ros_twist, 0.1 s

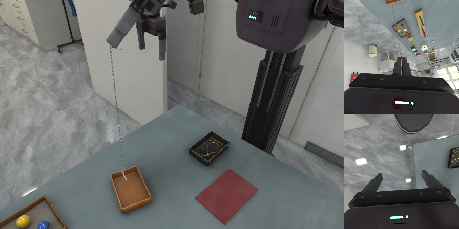R 483 -204 225, 0 0 -100, 0 100 0, 110. L 759 71 413, 69 -14 -71, 41 88 24, 3. Camera 959 469 577, -51 -60 -61, -77 64 1

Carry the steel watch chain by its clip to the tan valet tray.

right_twist: {linear: {x: 0.000, y: 0.000, z: 0.000}, angular: {x: 0.00, y: 0.00, z: 0.00}}
right_gripper: {position: 0.110}
left_twist: {linear: {x: 0.029, y: 0.017, z: -0.183}, angular: {x: 0.06, y: -0.05, z: -0.01}}
left_gripper: {position: 0.000}
